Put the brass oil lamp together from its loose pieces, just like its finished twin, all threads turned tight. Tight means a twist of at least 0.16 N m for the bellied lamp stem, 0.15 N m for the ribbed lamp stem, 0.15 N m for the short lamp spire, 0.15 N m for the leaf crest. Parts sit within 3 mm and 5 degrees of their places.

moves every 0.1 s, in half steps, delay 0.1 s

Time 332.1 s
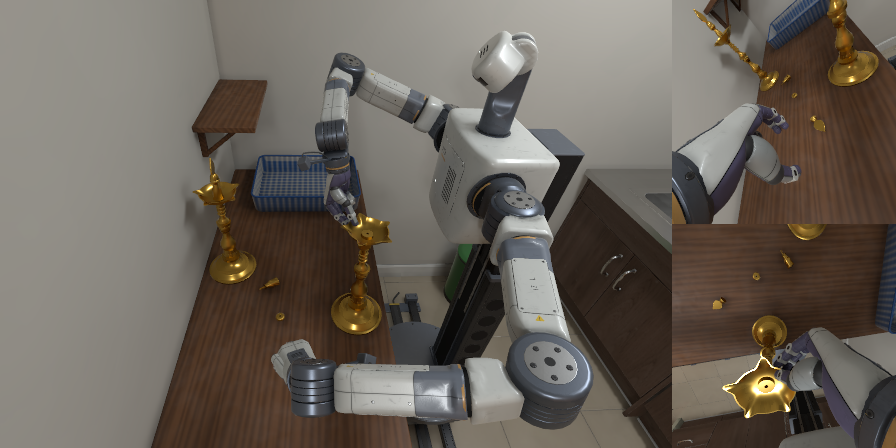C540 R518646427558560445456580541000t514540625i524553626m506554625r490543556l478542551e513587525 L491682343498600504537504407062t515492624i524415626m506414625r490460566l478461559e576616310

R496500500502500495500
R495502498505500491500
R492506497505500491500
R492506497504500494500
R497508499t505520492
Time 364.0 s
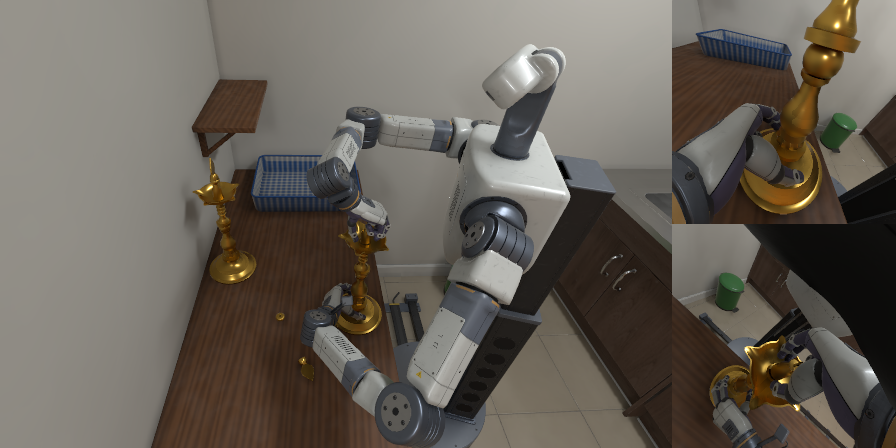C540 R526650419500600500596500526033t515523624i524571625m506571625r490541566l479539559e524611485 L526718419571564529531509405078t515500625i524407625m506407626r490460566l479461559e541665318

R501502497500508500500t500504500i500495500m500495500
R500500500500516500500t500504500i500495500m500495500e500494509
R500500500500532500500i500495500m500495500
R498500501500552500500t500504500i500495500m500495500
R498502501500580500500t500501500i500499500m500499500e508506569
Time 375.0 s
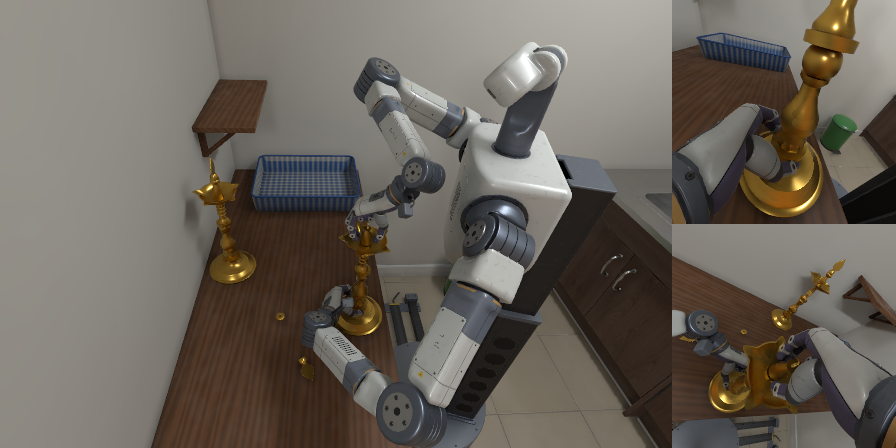C540 R526650419500600500401500511035t514521624i524571625m506571625r490541561l478540555e532580494 L526718419571564530530511405041t516483624i524423625m507430625r490457556l478458551e541665318

R499500503499396498500r500499504l501499504
R498500501497396499500r500501503e522534607
R500502500497398499500r500500502
R500500500498402501500e524532579
R498500501497410499500r500500501e523518558
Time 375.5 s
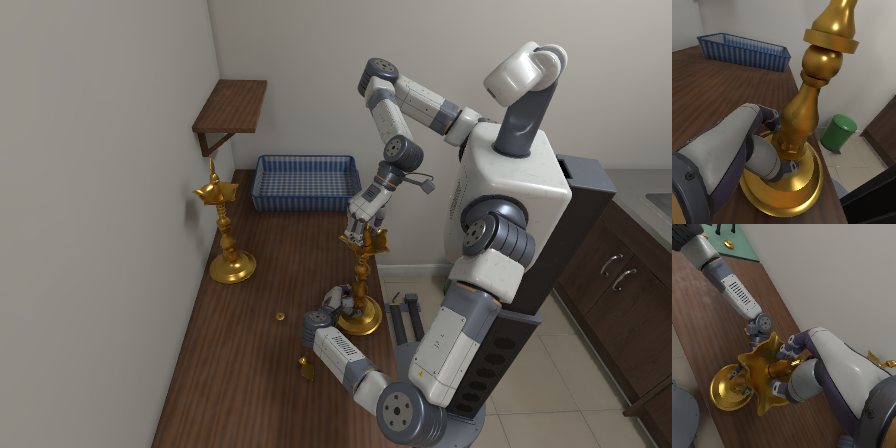C540 R527651419499600501431500428033t515523624i524571625m506571625r490540565l479539559e537588519 L526718419571564530530511405041t516483624i524423625m507430625r490457556l478458551e541665318

R497500499499416498500
R497500499499418498500
R497500499499418498500e492546511
R496500502497416499500
R498500501498412501500
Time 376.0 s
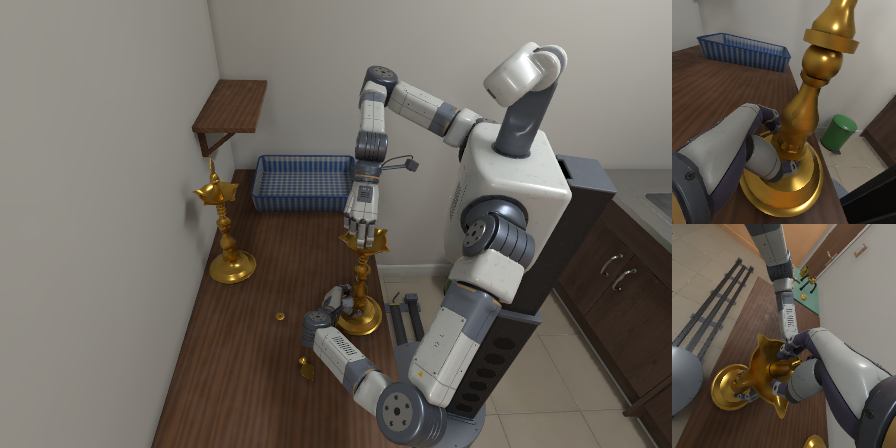C540 R526650419500600501498501400033t515523624i524571625m506571625r490540566l479539559e537597524 L526718419571564530530511405041t516483624i524423625m507430625r490457556l478458551e541665318

R500500500500408500500e469568462
R499500498500402500500
R499500498500398500500e465538426
R500502500500394500500
R500500500500394500500e472516412
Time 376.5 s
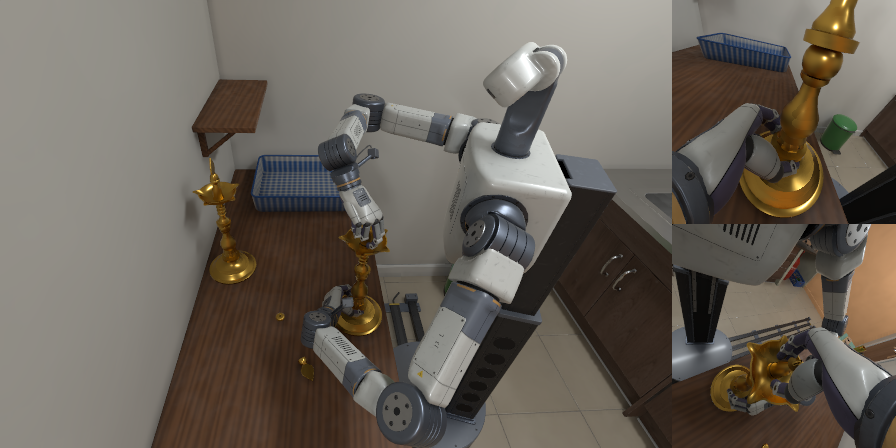C540 R526650418500600500576500435033t515523624i524571625m506571625r490540566l479539559e528611509 L526718419571564530530511405041t516483624i524423625m507430625r490457556l478458551e541665318

R502500499500394500500e475498405 Le496498502
R502502499501396502500e485452407
R501502502501396502500e492446413
R499498503501412502500e498448426
R501500502500450500500
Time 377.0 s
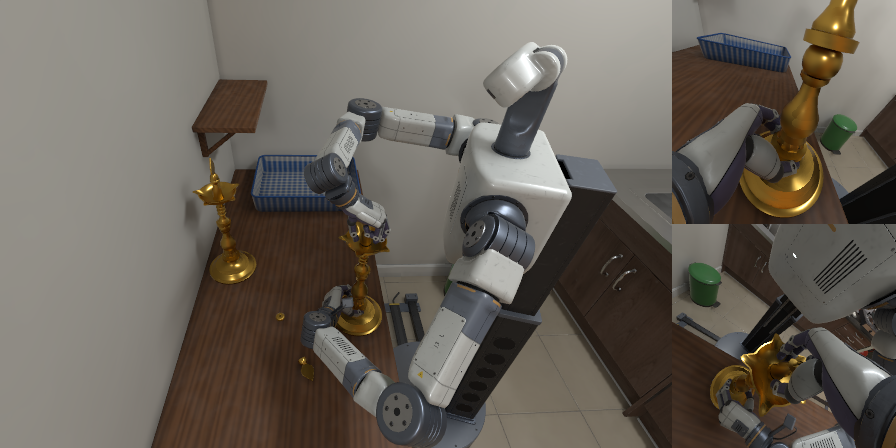C540 R527650418500600500599500514033t515523624i524571625m506571625r490540566l479539559e525605490 L526718419571564530530511405041t516483624i524423625m507430625r490457556l478458551e541665318

hold
R497502504500498500500
hold
Lm498517494
hold
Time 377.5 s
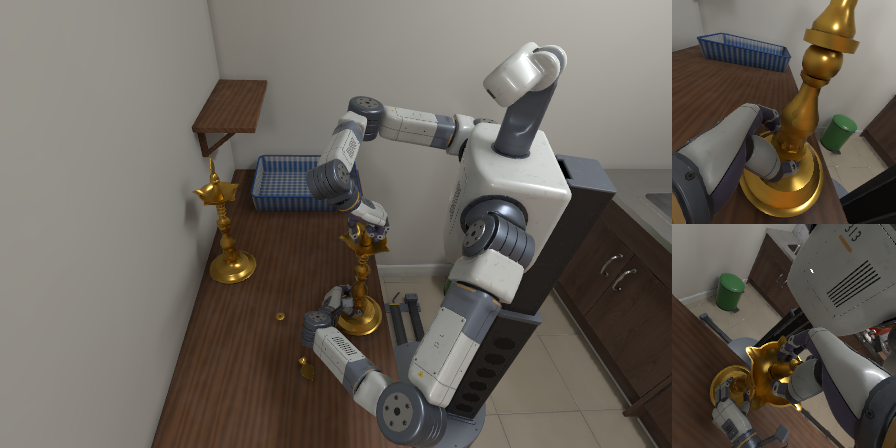C540 R526651418500600500596500527033t515523624i524571625m506571625r490540566l479539559e525602485 L526718419571564530530511405041t516483624i524423625m507430625r490457556l478458551e541665318

Re497518499
Re496536502
Rt500504500i500495500m500496500e496540502
R501500502500502500500
R501500502500506500500t500504500i500494500m500496500e501496506
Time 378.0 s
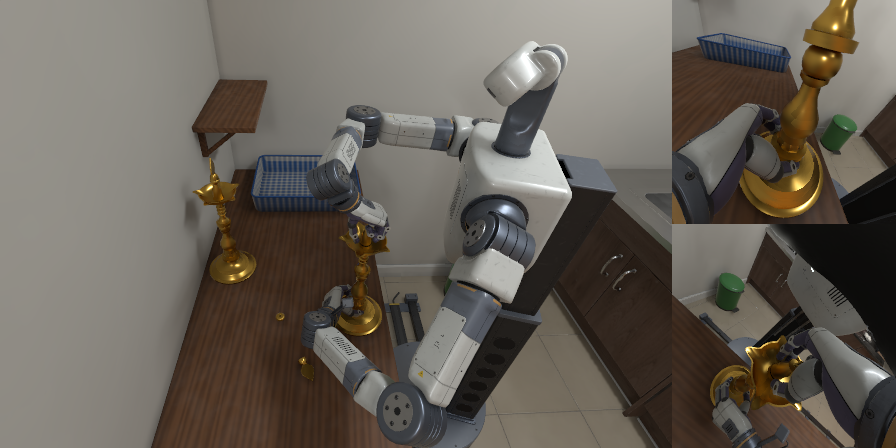C540 R526650418500600500596500527029t515524624i524568626m506569625r490540566l479539559e524608485 L526718419571564530530511405041t516483624i524423625m506430625r490457556l478458551e541665318

R500500500501510502500t500503500i500494500m500496500e502496508
R498498501500516500500t500503500i500494500m500496500
R498500501500532500500t500503500i500494500m500496500
R499500503500552500500t500501500i499499499m500496500
R499502503500580500500i499497499m500499500
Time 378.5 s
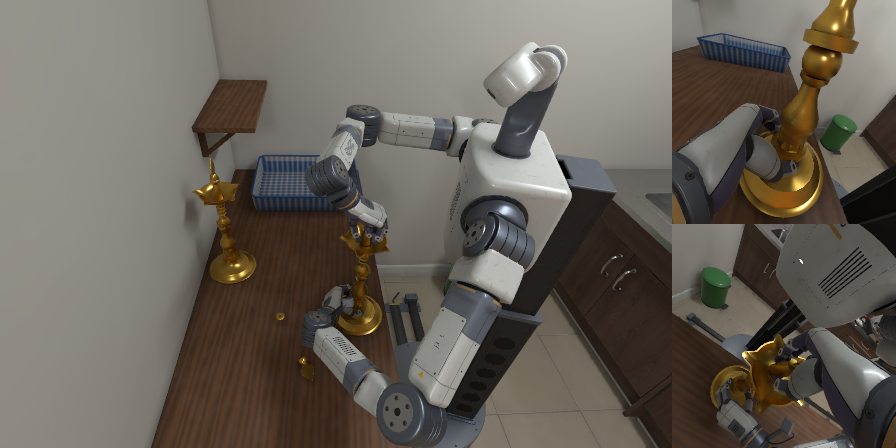C540 R527650418500600500600500508020t515528624i525562626m506564625r490540566l479539559e524608487 L526718419571564530530511405041t516483624i524423625m506430625r490457556l478458551e541665318

R496502502500600500500t501506499i498495499m500498499r500500499l500500499e515504593
R496500502498612501500t501511497i499492498m500496498r500500497l500500497
R496500502498608501500t501512496i498491497m500494497l501500497e528484597
R496502502497582499500t501510497r500500497
R496500502497554499500t501510497r500500497l501501498
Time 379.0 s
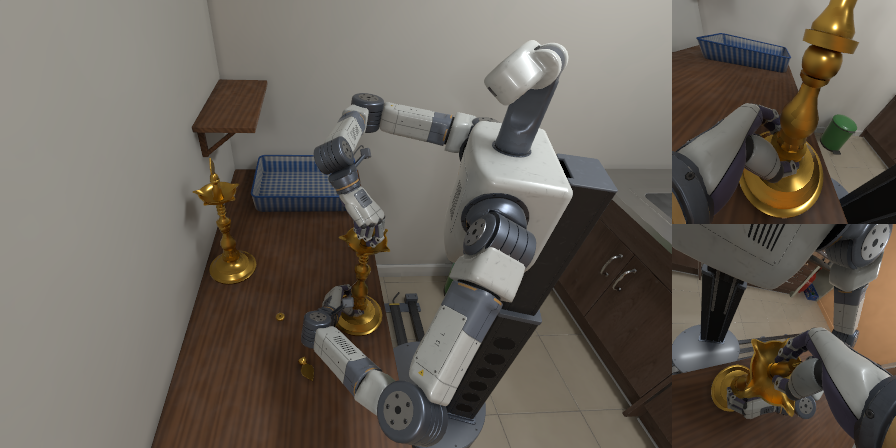C540 R527651419500600500566500425018t515530624i524562626m506563625r490540563l479539556e530607512 L526718419571564530530511405041t516483624i524423625m506430625r490457556l478458551e541665318

R496500500500540500500l500500498e514478531
R494500501500538500500r500500497l500500498
R495500503500538500500r500500497l500500498
R495500503499542503500
R495500503501562502500r500501497l500501498
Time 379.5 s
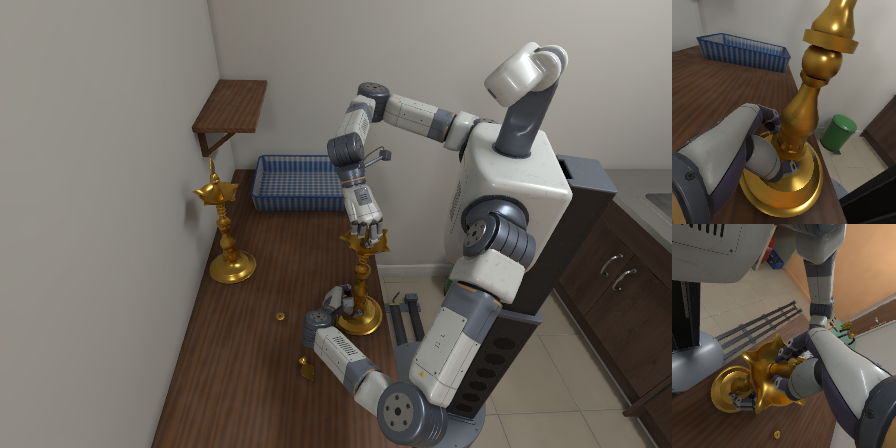C540 R527651418500600500535500406018t515530624i524562626m506563625r491540559l479540553e534602519 L526718419571564530530511405041t516483624i524423625m506430625r490457556l478458551e541665318

R495500503501580502500e531424529
R495500503501584502500
R495500503499576503500r499501499l500501499e533398495 Lm499517495
R495500503500570500500
R494500505500570500500e514450482
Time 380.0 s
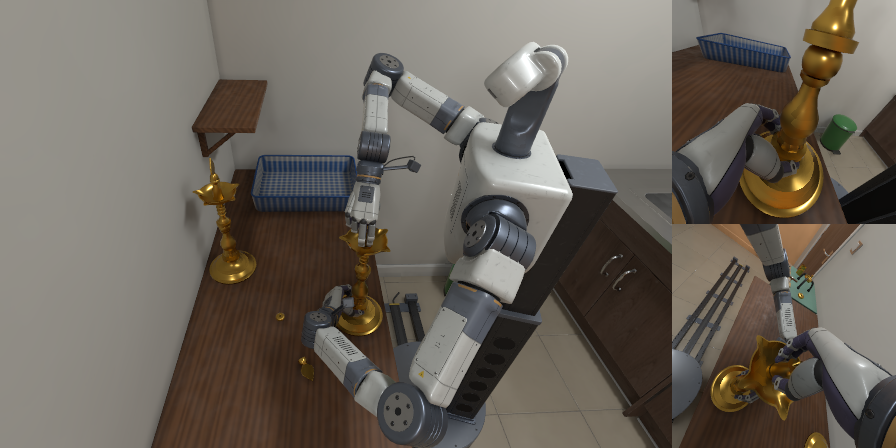C540 R527651418501600500469500405018t515530624i524562626m506563625r490541557l478541551e541581521 L526718419571564530530511405041t516483624i524423625m506430625r490457556l478458551e541665318

R495502504501576502500r500502499e489506485
R495502504501580502500e468544480
R494500505500590500500e460548457
R495500504500602500500e462514425
R497502504502610499500
